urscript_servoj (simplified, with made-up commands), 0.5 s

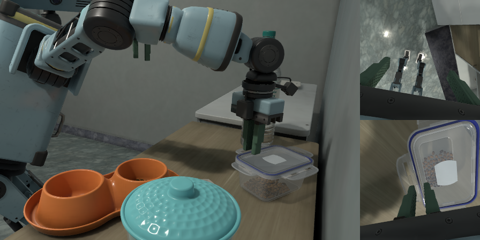R joints -2 117 -3 66 -53 74 -25, 416 -690 83, 1 0 -100, 2 -100 0, 16. L joints 140 10 -86 87 -65 99 -100, 432 -13 231, 0 0 -100, 0 -100 0, 110. Torso joints 434. Camera -34 -1111 329, 49 82 -30, 86 -51 3
right: servoj([-0.0280, 2.0485, -0.0566, 1.1522, -0.9328, 1.2981, -0.4294])
right: rq_move(217)
left: servoj([2.4357, 0.1709, -1.5015, 1.5172, -1.1262, 1.7309, -1.7427])
left: rq_move(0)
set_torso([0.434])

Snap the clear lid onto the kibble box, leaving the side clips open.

right: servoj([0.0000, 2.0652, -0.0586, 1.1369, -0.9251, 1.3363, -0.4371])
